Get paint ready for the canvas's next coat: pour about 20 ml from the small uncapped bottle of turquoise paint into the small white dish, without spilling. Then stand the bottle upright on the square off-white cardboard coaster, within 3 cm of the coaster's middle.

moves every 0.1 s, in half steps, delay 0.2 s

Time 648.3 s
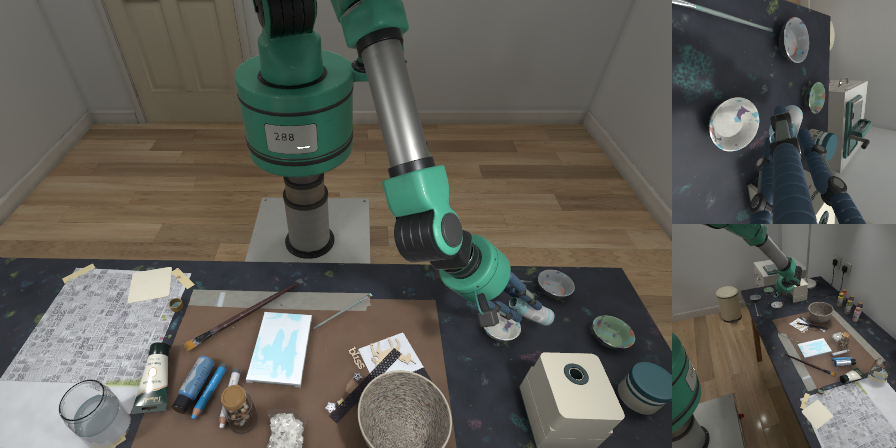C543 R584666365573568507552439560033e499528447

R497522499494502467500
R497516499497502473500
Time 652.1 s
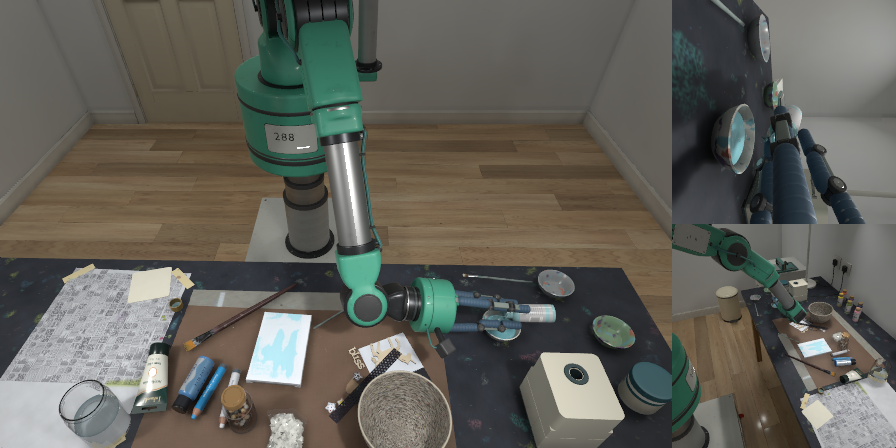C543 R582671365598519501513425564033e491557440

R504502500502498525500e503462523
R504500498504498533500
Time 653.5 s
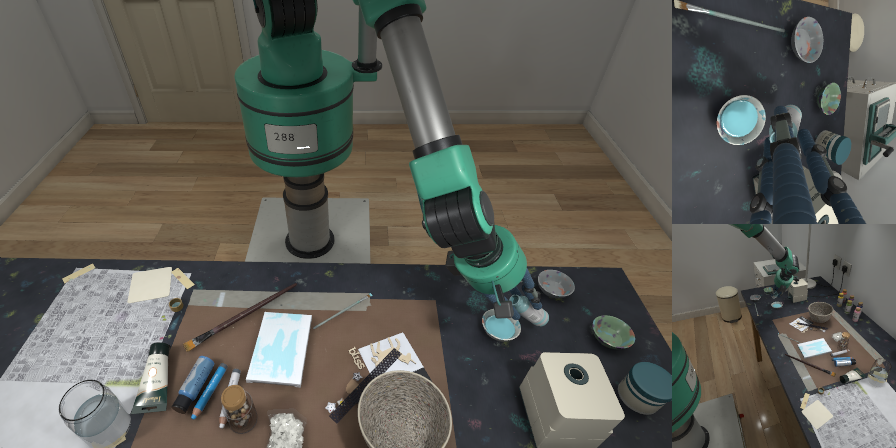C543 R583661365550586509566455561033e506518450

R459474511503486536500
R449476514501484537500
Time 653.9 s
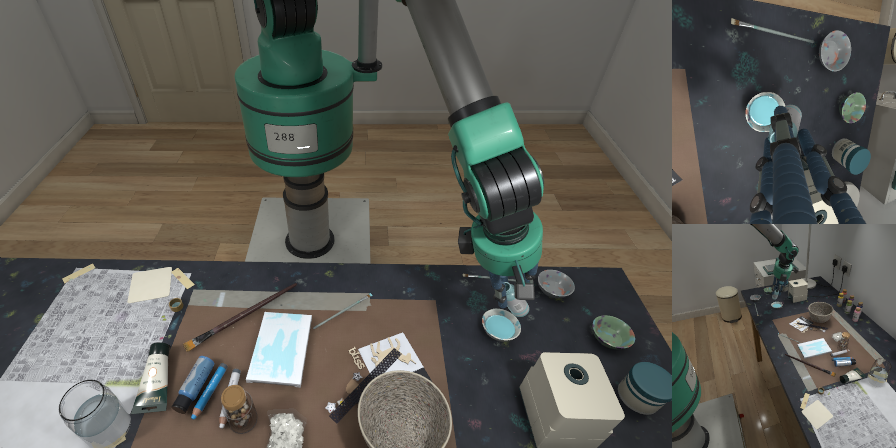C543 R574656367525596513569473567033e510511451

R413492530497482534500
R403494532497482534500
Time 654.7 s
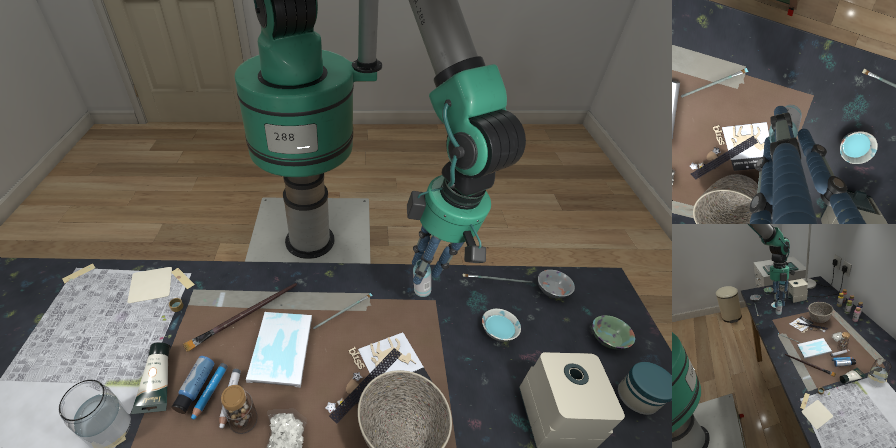C543 R533653379482598508553503585033e504498461

R393500530496484517500
R390500529498484514500
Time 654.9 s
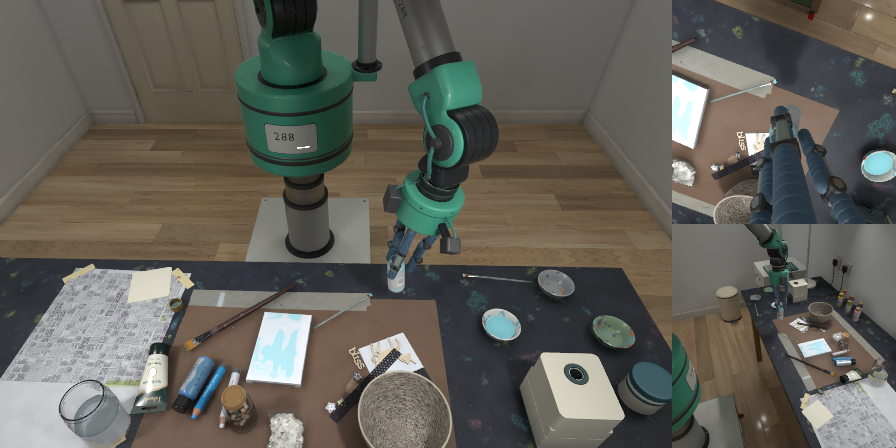C543 R519653383474597504546509588033e500495465

R392498528497484512500
R392502528497484512500
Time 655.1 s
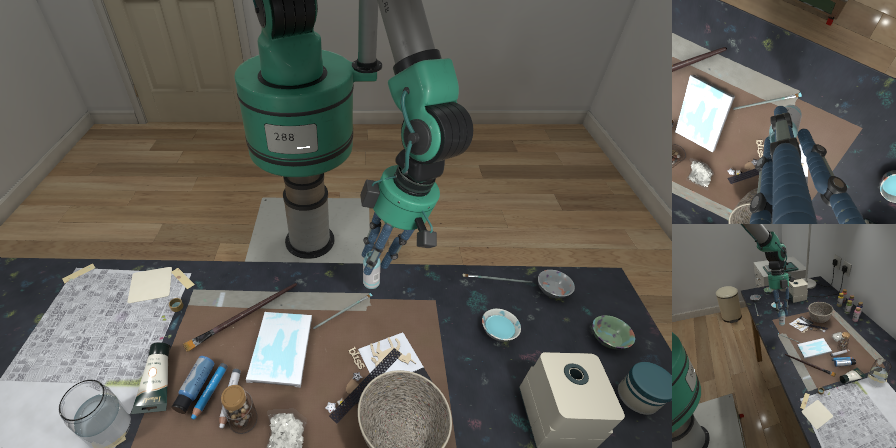C543 R510653385471596501542511590033e496492468

R391500526498486510500
R391500526497486508500
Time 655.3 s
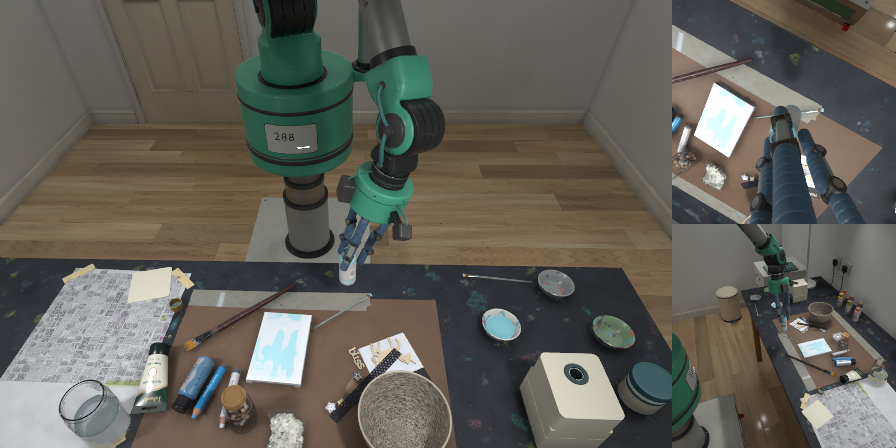C543 R498653388468595498536514592033e492490472

R390500524497484508500
R390502524499484507500
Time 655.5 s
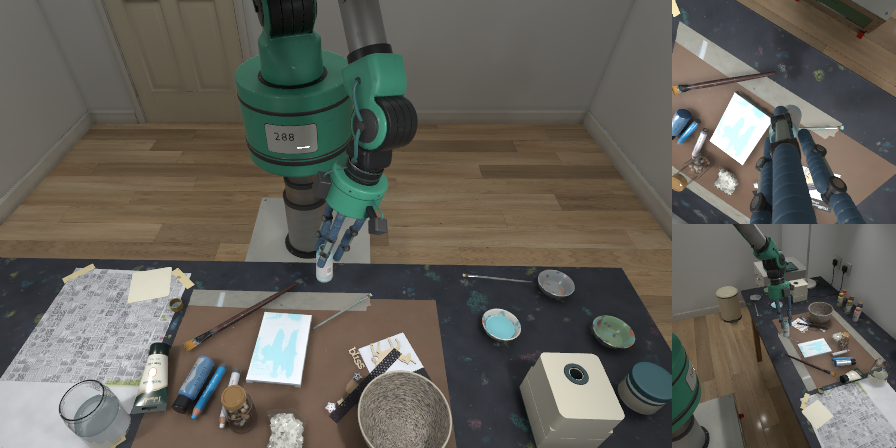C543 R484653391466594494529517594033e487488475

R391500520498486505500
R389500520500486504500
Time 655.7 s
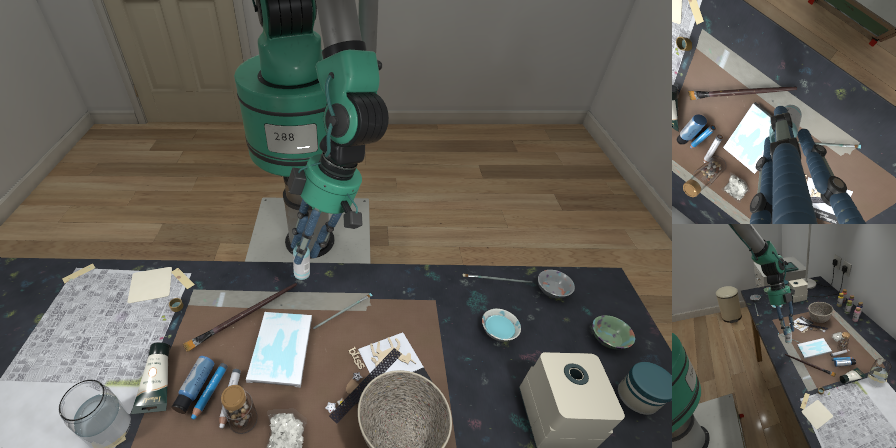C543 R472653393465593491523518596033e482486479

R389500520500484504500
R390500518500484504500
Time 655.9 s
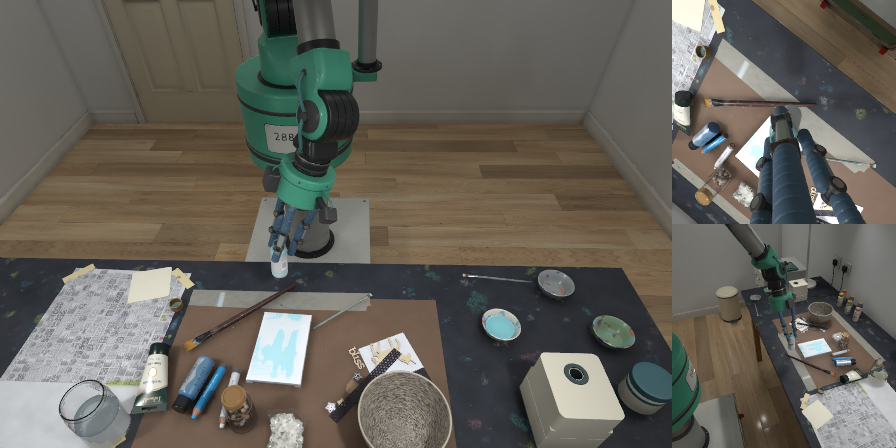C543 R463653394465593489519518596033e477485481

R391500520500484504500
R392500517501482502500
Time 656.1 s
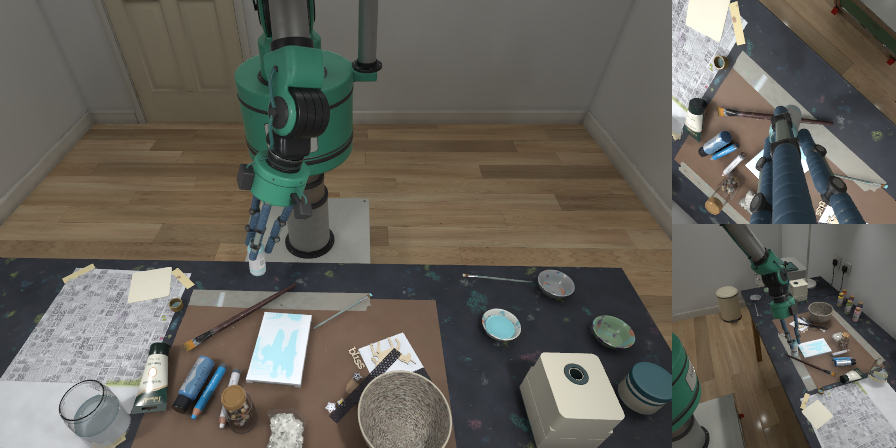C543 R452653396465593487513519597033e472484484

R392502517501482502500
R391500515501482502500
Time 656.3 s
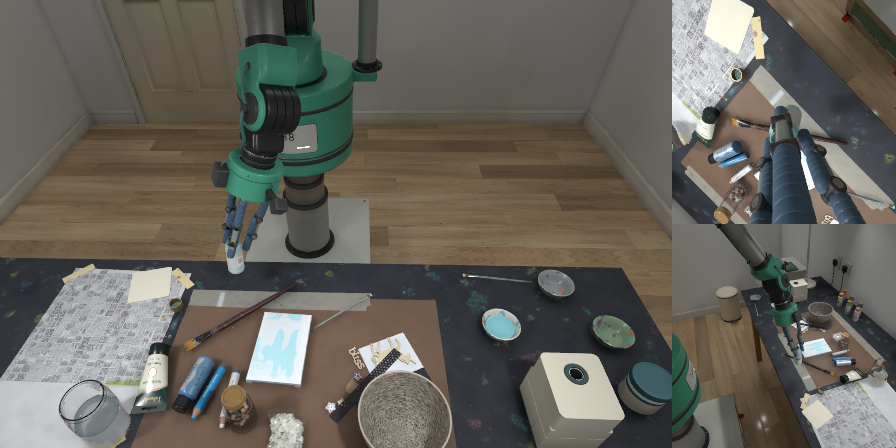C543 R437653397466593484505519598033e467482486

R391500515502482504500
R390502513500480504500e456502515
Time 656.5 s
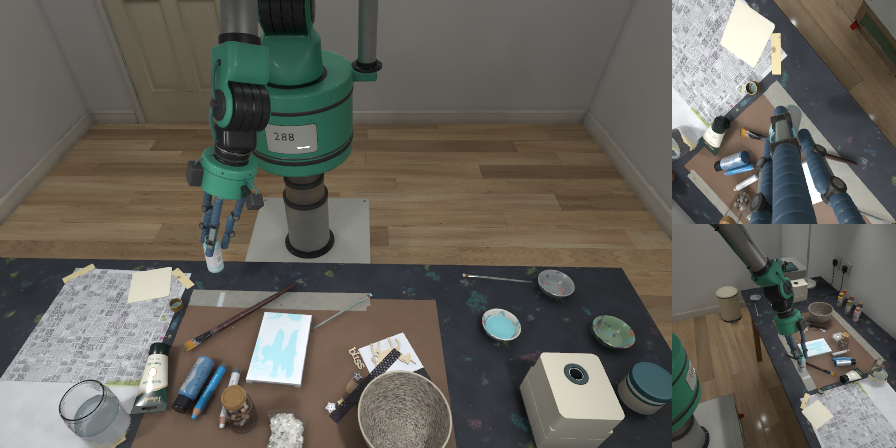C543 R426653399468593481498519598033e462482487

R390506513499478503500e455506511
R391510515501476502500
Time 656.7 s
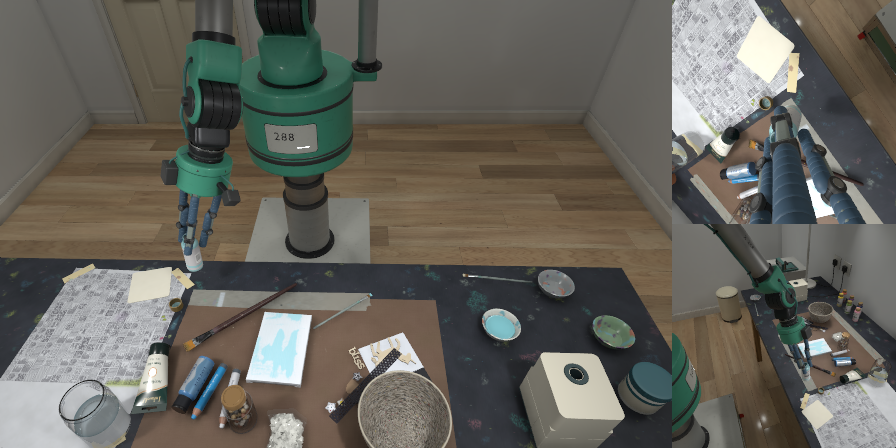C543 R417653400468593479492519598033e457481488

R396522513501472502500
R405536513502470504500
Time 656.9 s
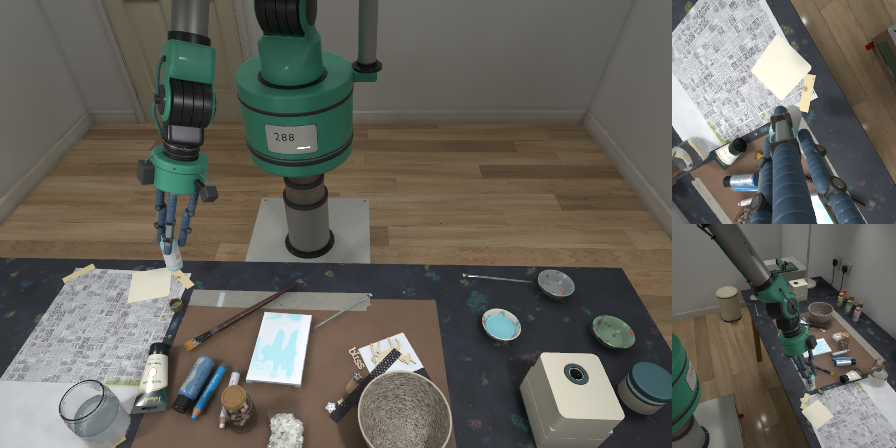C543 R402655401471593476480519596033e451481488

R432536510499474503500
R461528506499482503500
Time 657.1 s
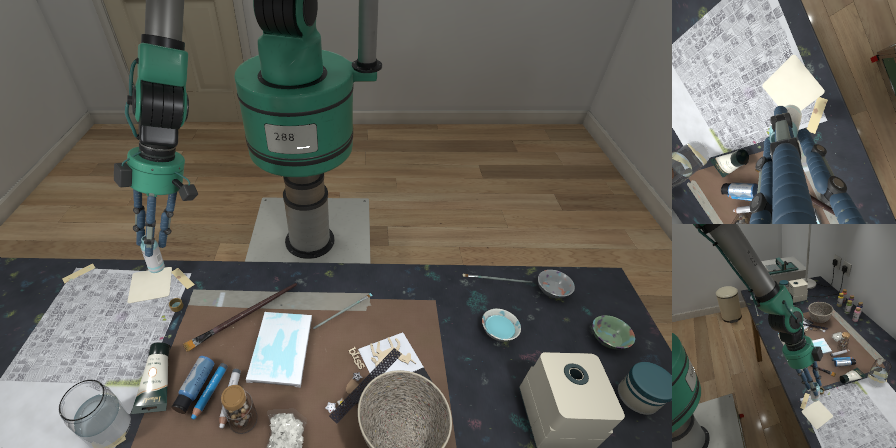C543 R393659402474593473470519593033e444482484

R482516504
R493504503501498502500
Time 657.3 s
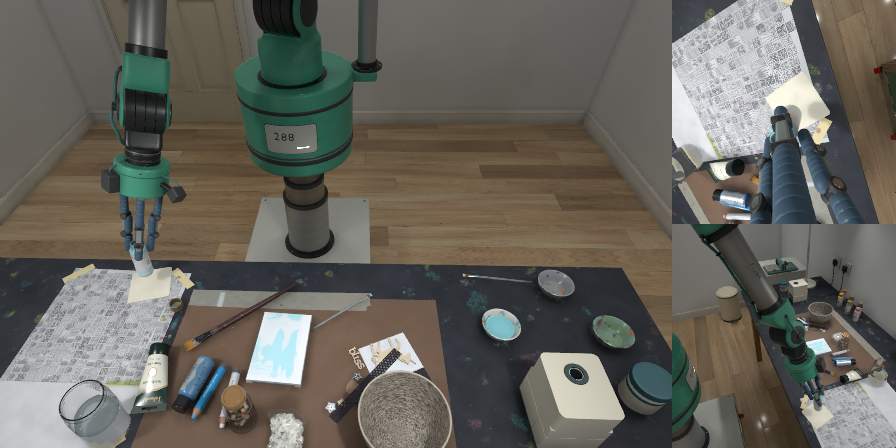C543 R390662403475592471464519591033e440483483

hold
hold
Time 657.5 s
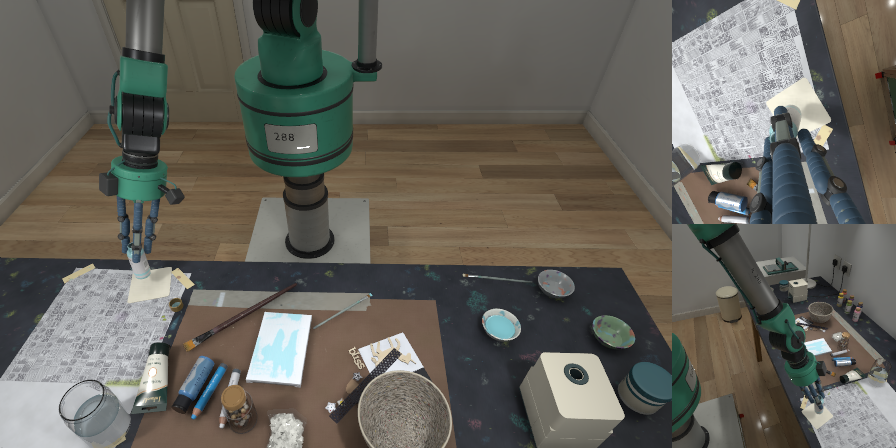C543 R390662403474592471464519591033e440484483

hold
hold
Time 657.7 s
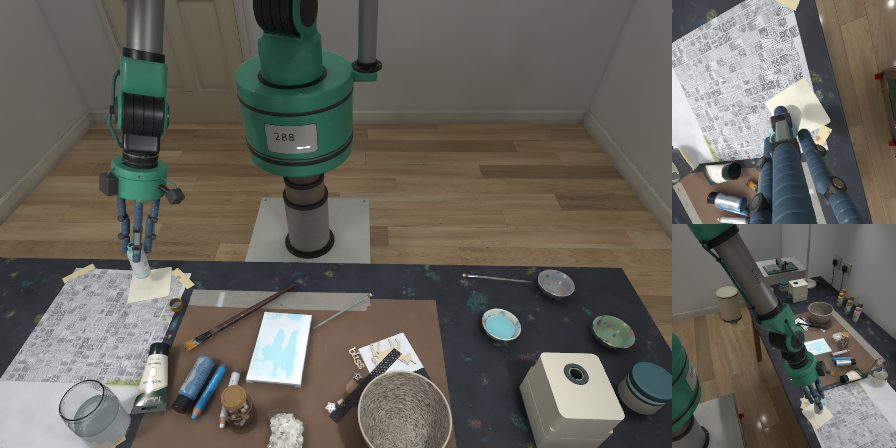C543 R390662403474592471464519591033e440484483

hold
hold
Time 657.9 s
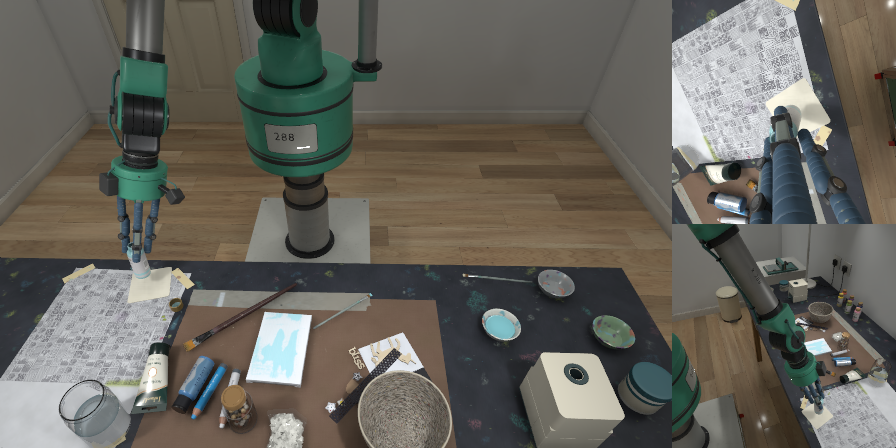C543 R390662403474592471464519591033e440484483

hold
hold
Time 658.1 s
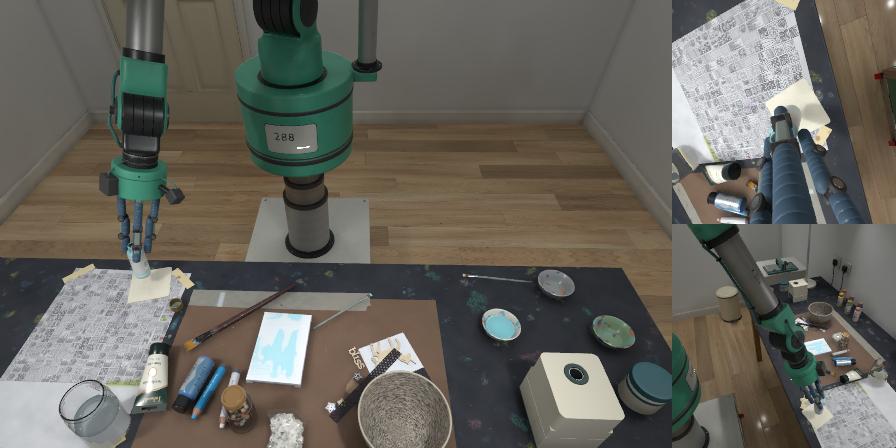C543 R390662403474592471464519591033e440484483

hold
hold
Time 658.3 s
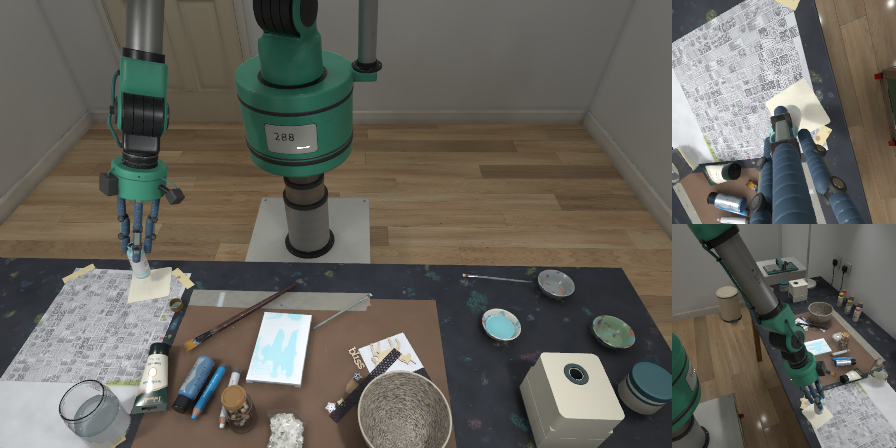C543 R390662403474592471464519591033e440484483

hold
hold
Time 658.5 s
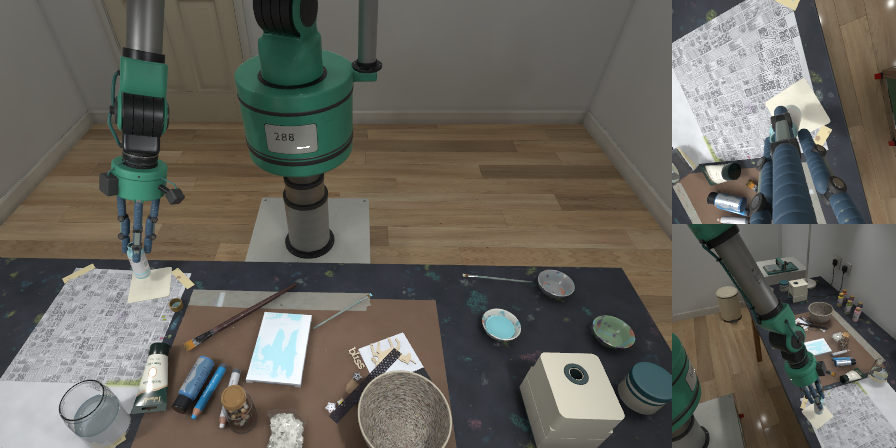C543 R390662403474592471464519591033e440484483

hold
hold
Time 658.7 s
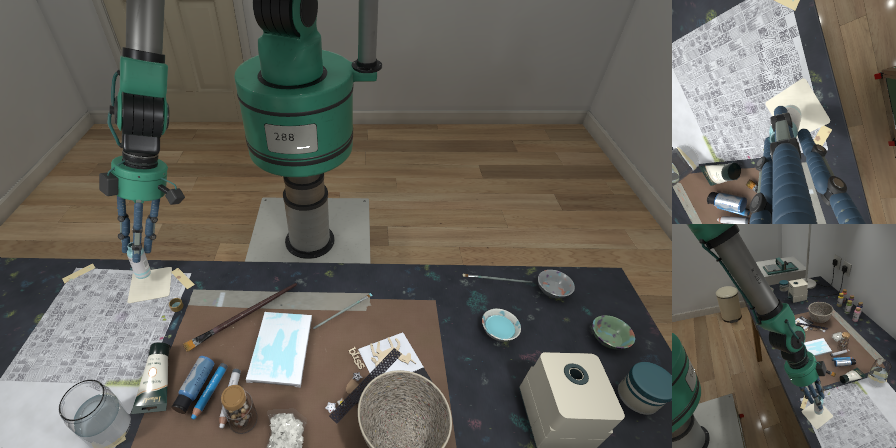C543 R390662403474592471464519591033e440484483

hold
hold
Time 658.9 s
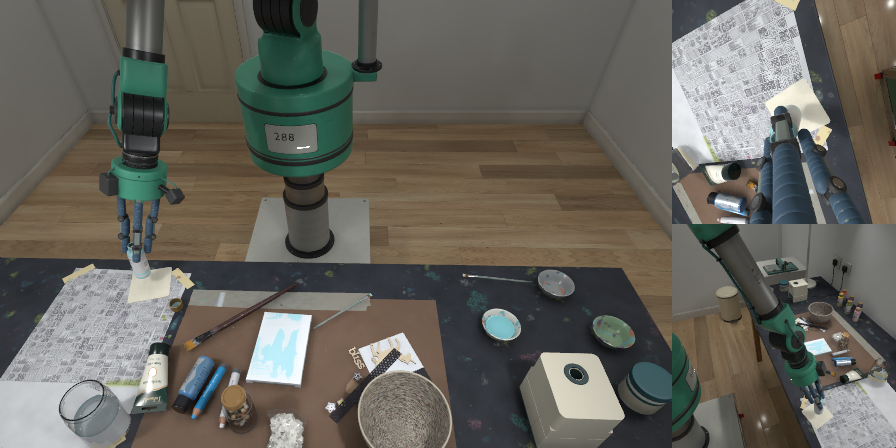C543 R390662403474592471464519591033e440484483

hold
hold
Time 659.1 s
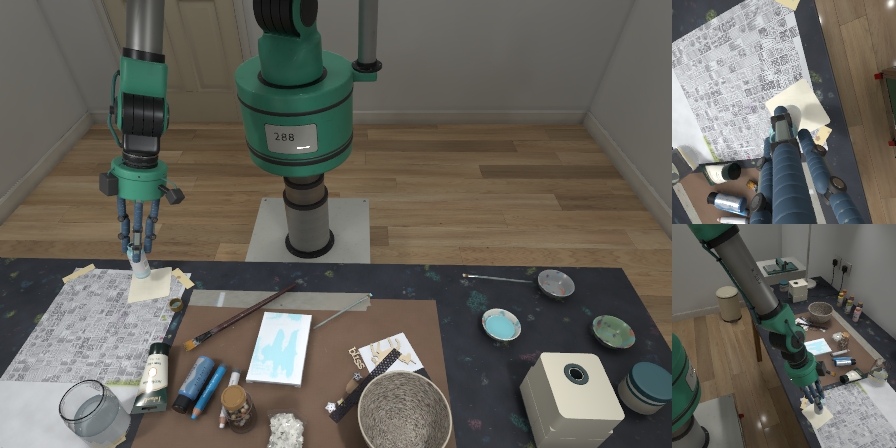C543 R390662403474592471464519591033e440484483

hold
hold
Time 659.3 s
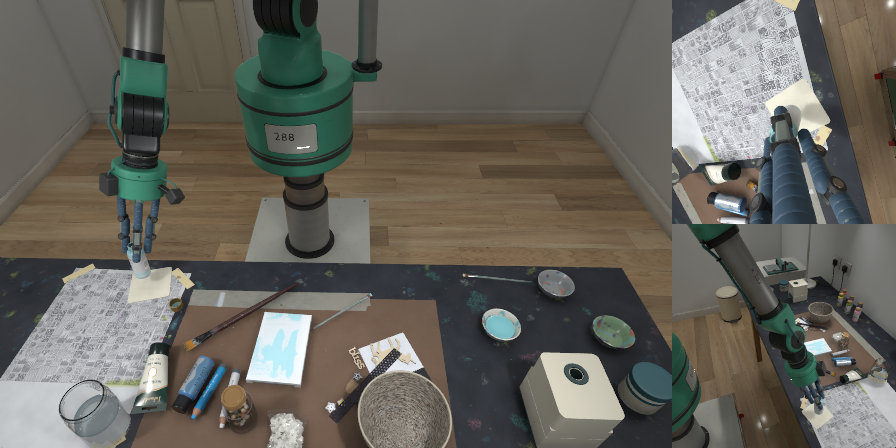C543 R390662403474592471464519591033e440484483

hold
hold
